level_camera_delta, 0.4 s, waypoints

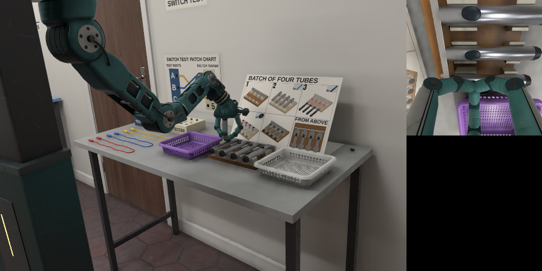R 64 403 1243, 0 100 0, -96 0 -28, 0, tips 0 -8 138, 7 4 138, -7 4 139. Base. Camera 458, -2 29 96, 100 8 0

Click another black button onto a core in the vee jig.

R498513498t500507494i490494492m510494491
